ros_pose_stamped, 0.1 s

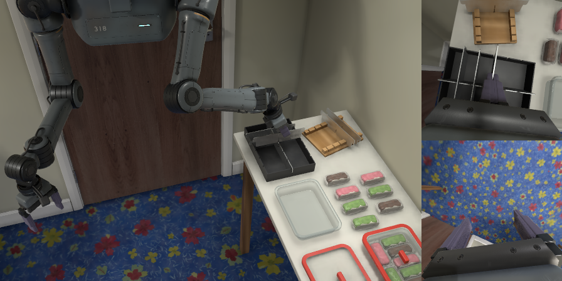R 441 -296 150, 7 11 -99, 73 -68 -2, 94. L 120 534 103, -7 43 -90, 99 16 0, 1. Base. Camera 1463 115 1429, -71 7 -70, 11 99 -1
right_pose: {position: {x: 0.4406, y: -0.2961, z: 0.1502}, orientation: {x: -0.915, y: -0.397, z: -0.056, w: 0.037}}
right_gripper: {position: 0.0940}
left_pose: {position: {x: 0.1204, y: 0.5337, z: 0.1034}, orientation: {x: -0.631, y: -0.742, z: -0.146, w: 0.172}}
left_gripper: {position: 0.0010}
base: {forward: 0.0000, left: 0.0000, turn_left: 0.000}

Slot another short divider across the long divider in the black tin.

right_pose: {position: {x: 0.4408, y: -0.2957, z: 0.1502}, orientation: {x: -0.915, y: -0.397, z: -0.056, w: 0.037}}
left_pose: {position: {x: 0.1212, y: 0.5349, z: 0.1044}, orientation: {x: -0.631, y: -0.742, z: -0.146, w: 0.172}}
left_gripper: {position: 0.0000}
